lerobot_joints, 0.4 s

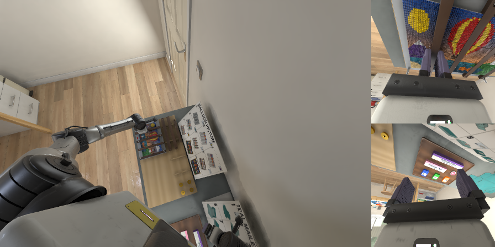R joints -48 -5 0 142 0 -106 1, 74 -210 1077, -20 7 -98, -7 -100 -6, 94. L joints -2 46 -36 76 45 -53 -24, 300 446 869, 0 0 -100, -64 -77 0, 13. Torso joints 672. Base. Camera 206 31 1795, 30 20 -93, 56 -83 0
{"right_j1.pos": -48.0, "right_j2.pos": -4.6, "right_j3.pos": -0.1, "right_j4.pos": 141.6, "right_j5.pos": 0.4, "right_j6.pos": -105.5, "right_j7.pos": 0.6, "right_grip.pos": 100, "left_j1.pos": -1.8, "left_j2.pos": 45.8, "left_j3.pos": -35.6, "left_j4.pos": 75.7, "left_j5.pos": 44.7, "left_j6.pos": -53.2, "left_j7.pos": -23.8, "left_grip.pos": 14, "t1.pos": 672.2, "forward.pos": 0.0, "left.pos": 0.0, "turn_left.pos": 0.0}

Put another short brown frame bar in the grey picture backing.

{"right_j1.pos": -48.1, "right_j2.pos": -4.5, "right_j3.pos": -0.1, "right_j4.pos": 141.8, "right_j5.pos": 0.4, "right_j6.pos": -105.6, "right_j7.pos": 0.6, "right_grip.pos": 100, "left_j1.pos": -2.3, "left_j2.pos": 45.6, "left_j3.pos": -35.6, "left_j4.pos": 75.4, "left_j5.pos": 44.7, "left_j6.pos": -52.3, "left_j7.pos": -24.1, "left_grip.pos": 0, "t1.pos": 671.6, "forward.pos": 0.0, "left.pos": -0.1, "turn_left.pos": 0.0}
